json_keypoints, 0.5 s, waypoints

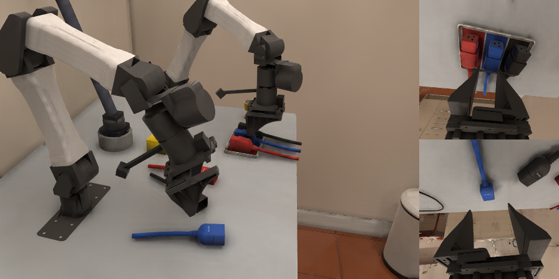R 338 -310 901, 49 11 -86, -28 96 -4, 75. L 386 114 855, 6 -2 -100, 3 100 -2, 36. Camera 523 -865 1358, -23 85 -48, 96 27 2
{"right": {"points": [278.8, -323.9, 1004.0, 351.6, -355.5, 902.3, 324.6, -264.9, 898.9]}, "left": {"points": [378.3, 116.7, 974.5, 386.5, 141.8, 854.1, 384.7, 85.6, 855.4]}}

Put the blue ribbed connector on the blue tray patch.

{"right": {"points": [278.8, -323.9, 1003.9, 351.6, -355.4, 902.2, 324.7, -265.0, 898.8]}, "left": {"points": [349.6, 130.7, 1033.0, 358.5, 175.1, 912.2, 355.6, 80.2, 914.4]}}
